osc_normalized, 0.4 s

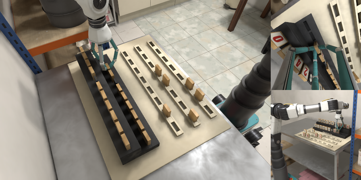R 642 -324 898, 5 4 -100, -55 84 1, 6, tips 0 -8 197, 13 8 199, -5 -1 197. Base. Camera 749 209 1457, -23 -53 -81, -89 46 -5

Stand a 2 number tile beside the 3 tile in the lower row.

[0.003, 0.001, 0.000, 0.000, 0.000, 0.000, 0.88, 0.000, -0.061, 0.014, 0.101, 0.080, 0.040, -0.070, 0.006, 0.019, 0.000, 0.000, 0.000]
